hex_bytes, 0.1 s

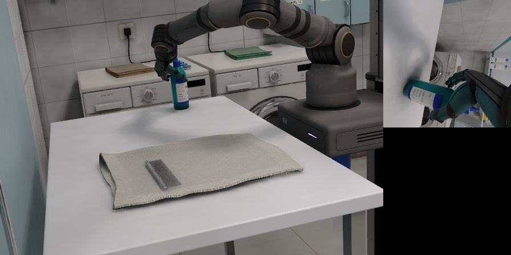R -79 274 1518, 49 71 50, -72 0 70, 66, tips 13 1 105, 17 77 105, 3 82 105. Camera 374, -3 28 96, 99 10 0

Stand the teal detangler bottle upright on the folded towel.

8007FA80E8008008004B28008137FF8007E27FF8007EB800
